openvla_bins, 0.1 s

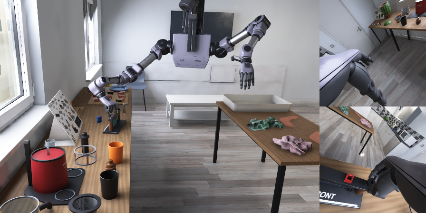R -340 58 1944, -2 96 29, 94 12 -32, 18, tips 15 29 124, 22 62 126, 5 61 125, -12 43 56, -28 40 51. L 504 -131 1707, -3 96 28, 16 -27 95, 96, tips 15 12 123, 26 -105 124, 5 -106 125, -16 -106 122, -40 -102 103. Base. Camera 743, 3 -96 -28

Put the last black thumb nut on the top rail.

128 130 129 128 128 128 8 128 128 128 128 128 128 128 128 128 128 128 128 128 128 128 128 128 128 128 128 128 255 128 128 128 128 128 128 128 128 128 128 128 128 128 128 128 128 128 128
